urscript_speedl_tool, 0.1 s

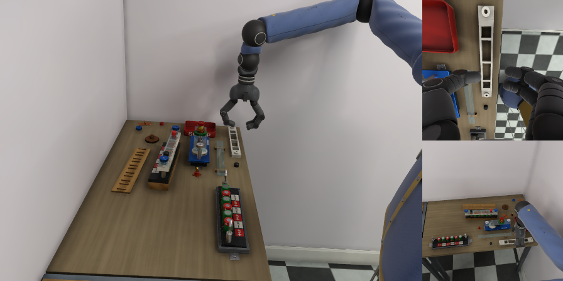R 157 536 1214, 0 100 0, 100 0 -2, 42, tips 0 -33 159, 15 32 160, -15 32 160. Base. Camera 611, 3 45 89, 100 -8 0

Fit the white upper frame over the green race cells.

speedl(in_tool([0.033, 0.008, 0.008, 0.00, 0.00, 0.00]), a=5)
rq_move(185)
set_thumb([0.000, 0.000, 0.000])
set_index([0.000, 0.000, 0.000])
set_middle([0.000, 0.000, 0.000])
set_base([0.000, 0.000, 0.00])
